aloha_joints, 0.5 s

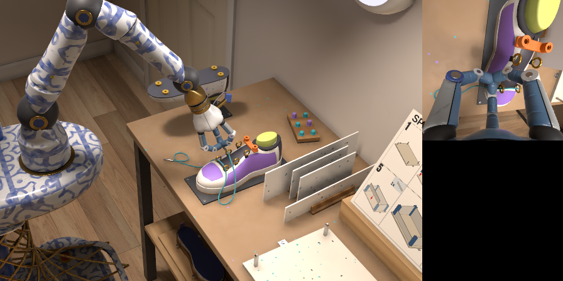R joints 12 22 -10 115 -2 19 86, 533 -195 87, 36 -21 -91, -27 -96 12, 0, tips 0 -7 131, 8 2 132, -8 4 132. Torso joints 466. Base. Camera -128 -1460 1313, 34 69 -65, 90 -43 2
[0.206, 0.387, -0.174, 2.004, -0.036, 0.332, 1.496, 0.00, 0.000, -0.007, 0.131, 0.008, 0.002, 0.132, -0.008, 0.004, 0.132, 0.466, 0.000, 0.000, 0.000]

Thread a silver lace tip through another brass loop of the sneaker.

[0.516, 0.429, 0.126, 1.667, 0.218, 1.041, 1.064, 0.00, 0.000, -0.003, 0.128, 0.000, 0.000, 0.127, 0.000, 0.000, 0.126, 0.467, 0.000, 0.000, 0.000]
